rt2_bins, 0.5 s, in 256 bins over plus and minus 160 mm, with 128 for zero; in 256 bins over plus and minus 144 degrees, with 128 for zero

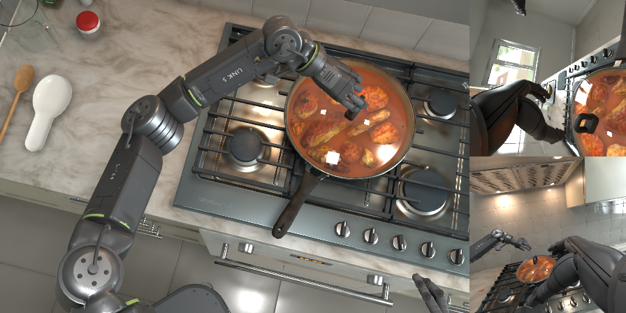R 464 -69 388, -8 83 -56, 93 26 24, 81, tips 13 -10 103, 18 89 104, 3 90 105, -11 90 102, -24 88 86. L 661 291 272, 58 -12 -81, -9 97 -20, 60, tips 12 -3 104, 20 -76 105, 5 -75 105, -9 -34 55, -18 -34 49. Camera 250 56 1129, 16 27 -95, 86 -52 0

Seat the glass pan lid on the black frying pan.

0 128 128 128 128 128 128 0 128 128 128 128 128 128 128 128 128 128 128 128 128 128 128 112 127 141 128 128 128 65 128 128 128 128 128 128 128 128 128 128 128 128 128 128 128
